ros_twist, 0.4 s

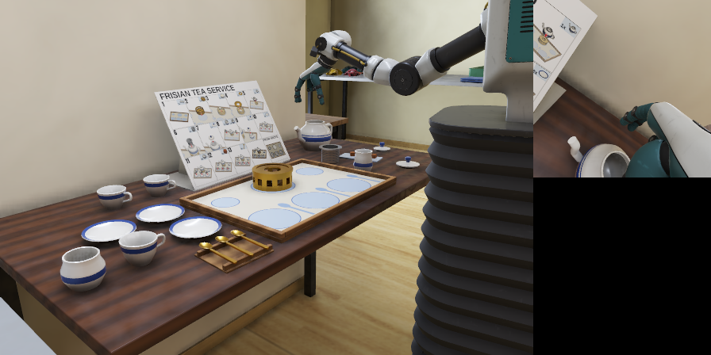R 674 -421 191, 0 0 -100, 97 -23 0, 92, tips 15 -7 125, 23 100 125, 7 100 125, -10 41 65, -21 39 59. Base. Camera -7 1021 396, 49 -82 -30, -86 -51 -2

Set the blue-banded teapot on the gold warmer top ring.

twist: {linear: {x: 0.000, y: 0.002, z: 0.001}, angular: {x: 0.00, y: 0.00, z: 0.00}}
gripper: {position: 0.092}
thumb: {thumb_x: 0.000, thumb_y: 0.000, thumb_z: 0.000}
index: {index_x: 0.000, index_y: 0.000, index_z: 0.000}
middle: {middle_x: 0.000, middle_y: 0.000, middle_z: 0.000}
ring: {ring_x: 0.000, ring_y: 0.000, ring_z: 0.000}
little: {little_x: 0.000, little_y: 0.000, little_z: 0.000}
cmd_vel: {linear: {x: 0.036, y: -0.086}, angular: {z: -0.038}}
